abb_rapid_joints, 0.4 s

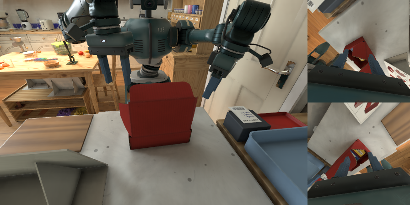R joints 103 18 -77 54 -88 106 67, 587 -138 277, 5 7 -100, -48 -87 -8, 54. L joints 98 16 -78 41 -82 106 77, 596 147 230, -11 -19 -98, 74 -67 5, 60. Torso joints 381. Base. Camera 981 -83 448, -83 10 -54, 12 99 1
T_ROB_R: MoveAbsJ [103.0,18.2,-77.3,54.1,-87.9,106.1,66.6], vmax, fine, tool0;
T_ROB_R: g_MoveTo 54.4;
T_ROB_L: MoveAbsJ [98.5,15.8,-78.1,41.5,-82.2,106.0,76.6], vmax, fine, tool0;
T_ROB_L: g_MoveTo 60.3;
Set_torso [381.0];
Set_base [0.0,0.0,0.0];

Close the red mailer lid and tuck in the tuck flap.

T_ROB_R: MoveAbsJ [100.2,14.4,-76.9,36.6,-85.0,107.8,67.7], vmax, fine, tool0;
T_ROB_R: g_MoveTo 60.9;
T_ROB_L: MoveAbsJ [98.5,15.7,-78.1,41.4,-82.2,106.0,76.6], vmax, fine, tool0;
